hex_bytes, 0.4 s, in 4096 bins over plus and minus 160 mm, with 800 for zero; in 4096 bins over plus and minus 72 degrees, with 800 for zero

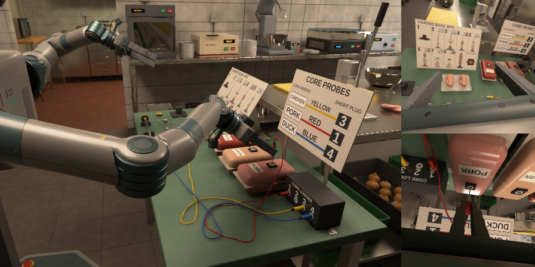R 234 417 861, 77 60 22, -28 0 96, 11. L -205 200 1289, 89 45 1, 19 -35 -92, 128. Camera 1309, 0 39 92, 100 -1 0

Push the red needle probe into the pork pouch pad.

8FD7F98C4800800800FF78008047FB800800800000
